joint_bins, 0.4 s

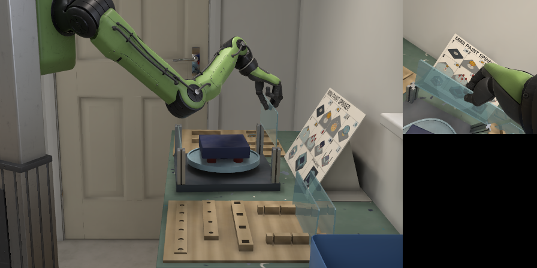R joints 28 34 90 -90 49, 575 -474 237, 8 -7 -99, 53 -84 10, 0, tips 16 38 124, 24 52 126, 6 53 126, -10 43 56. Torso joints 778. Base. Camera -1084 -1140 627, 84 47 -27, 49 -87 1

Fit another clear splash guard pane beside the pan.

123 129 131 131 130 0 127 128 128 128 128 128 128 128 128 128 128 128 128 128 128 128
